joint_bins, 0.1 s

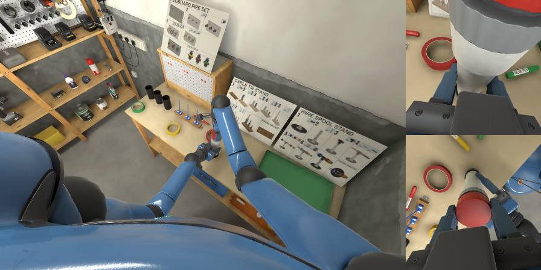R joints -28 35 69 0 -104 98, 571 47 239, 1 -1 -100, -94 -35 0, 56. L joints -13 0 76 36 -22 -43, 571 48 100, 75 -41 -52, -48 -88 -1, 49. Torso joints 831. Base. Camera 98 15 943, 53 12 -84, 22 -98 0

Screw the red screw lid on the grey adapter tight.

128 127 128 127 129 174 126 128 128 128 128 128 128 107 128 128 128 128
